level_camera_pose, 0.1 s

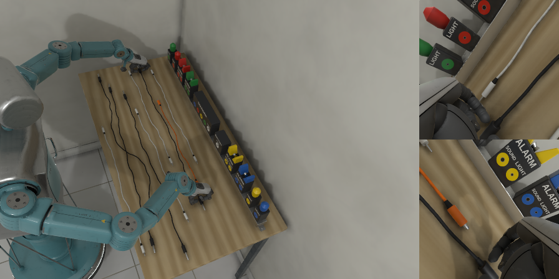R 111 1292 639, 8 98 -19, 91 0 41, 11, tips 17 28 106, 18 65 108, 6 43 75. L -230 1292 1388, -9 98 19, -91 0 -42, 11, tips 17 -28 106, 17 -65 108, 6 -44 74. Base. Camera 1295, 9 80 60, 99 -11 0
R528823410508598481591500541011t500500500i500500500m500500500 L443823597491598519409500458011t500500500i500500500m500500500 B500500500

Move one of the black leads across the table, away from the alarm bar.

R528825410508598481591500541005t500504500i500496500 L443825597491598519409500458005t500496500i501505500
